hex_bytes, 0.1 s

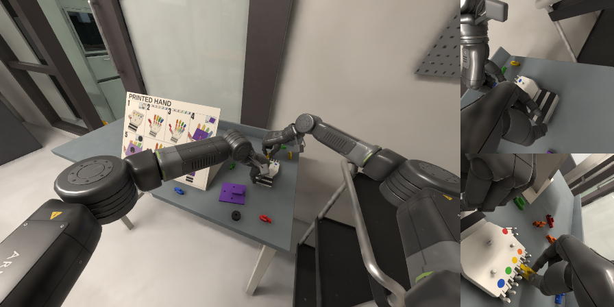R 188 437 554, 4 97 25, -95 -4 31, 0, tips 15 38 124, 16 55 125, 6 45 63, -10 43 56, -22 42 51. L 117 443 403, 1 100 1, -82 1 -58, 5, tips 15 -32 125, 15 -61 125, 6 -44 74, -10 -40 66, -21 -40 60. Base. Head -14 32. Camera 470, 2 62 78, 100 -3 0

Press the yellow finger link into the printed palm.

800800800800800800FFB7FE7F0801800800800800800800800800800800800800800800800800800800F06800800800800800800800800800800800800800800800800800800800800
